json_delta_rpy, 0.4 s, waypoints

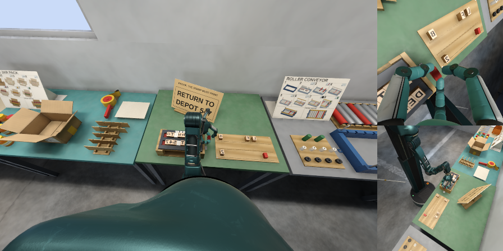R 482 3 956, 11 -54 -83, -76 -59 28, 24, tips 0 -23 152, 11 6 148, -21 12 152. Base. Camera 101 20 1554, 57 16 -81, 27 -96 0

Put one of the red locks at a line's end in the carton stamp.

{"arm": {"position": {"x": -17.5, "y": 152.7, "z": 2.1}, "rotation": {"roll": 0.2, "pitch": 0.2, "yaw": 0.0}, "grip": 0.06, "thumb": {"thumb_x": 0.0, "thumb_y": 7.9, "thumb_z": -3.0}, "index": {"index_x": -0.4, "index_y": 0.0, "index_z": -0.2}, "middle": {"middle_x": 9.6, "middle_y": -5.2, "middle_z": -3.6}}}
